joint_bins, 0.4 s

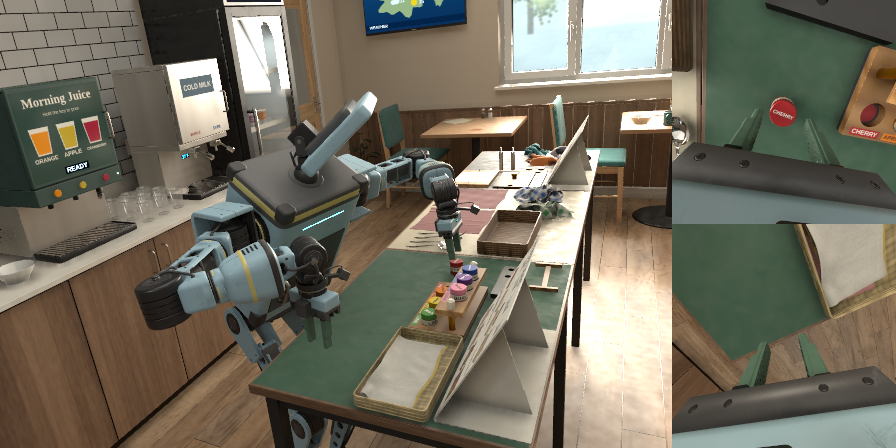R joints 121 66 -84 128 95 -96 -28, 400 -286 134, -1 -1 -100, 100 1 -1, 41. L joints 103 92 -78 137 81 -83 61, 352 393 76, 13 3 -99, 25 -97 0, 57. Torso joints 371. Base. Camera 1185 -989 769, -66 67 -33, 74 66 -12

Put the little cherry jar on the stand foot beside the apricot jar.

128 128 128 128 128 128 128 94 114 125 118 126 109 144 132 132 128 128 128 128
